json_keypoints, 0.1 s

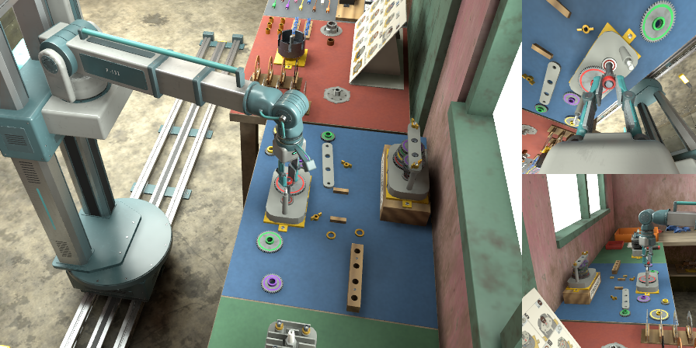R 694 -212 125, 2 -1 -100, -75 -66 -1, 22. Camera 788 -1183 1134, -12 69 -72, 99 17 0
{"arm": {"points": [691.7, -210.8, 244.9, 709.4, -198.5, 125.0, 678.0, -226.0, 124.8]}}

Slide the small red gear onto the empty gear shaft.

{"arm": {"points": [691.6, -210.8, 230.9, 704.8, -202.5, 111.0, 682.6, -221.9, 110.8]}}
